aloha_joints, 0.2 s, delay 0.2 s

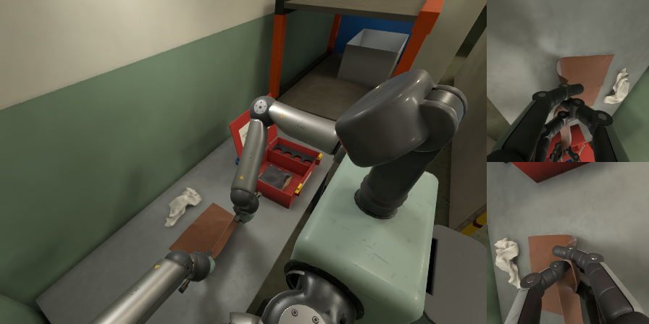R joints 98 4 -135 114 -68 -23 22, 448 -134 150, 33 -27 -91, -94 -1 -34, 0, tips 0 -2 142, 23 -13 139, 0 10 150, -23 -12 140. L joints 88 48 -124 126 -35 -33 -32, 439 128 161, 33 -29 -90, 94 -1 34, 0, tips 0 -3 140, 23 13 139, 0 -15 150, -23 13 140. Torso joints 887. Base. Camera 102 329 1016, 43 -59 -69, -82 -58 -1
[1.532, 0.833, -2.158, 2.201, -0.609, -0.572, -0.562, 0.00, 0.000, -0.003, 0.140, 0.023, 0.013, 0.139, 0.000, -0.015, 0.150, -0.023, 0.013, 0.140, 1.716, 0.069, -2.349, 1.998, -1.185, -0.404, 0.385, 0.00, 0.000, -0.002, 0.142, 0.023, -0.013, 0.139, 0.000, 0.010, 0.150, -0.023, -0.012, 0.140, 0.887, 0.000, 0.000, 0.000]

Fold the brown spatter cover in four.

[1.356, 0.839, -2.161, 2.220, -0.500, -0.770, -0.679, 0.00, 0.000, -0.017, 0.130, 0.023, 0.013, 0.140, 0.000, 0.011, 0.138, -0.023, 0.013, 0.140, 1.584, 0.062, -2.377, 2.034, -1.209, -0.589, 0.479, 0.00, 0.000, 0.017, 0.130, 0.023, -0.013, 0.140, 0.000, -0.015, 0.138, -0.023, -0.014, 0.140, 0.889, 0.000, 0.000, 0.000]
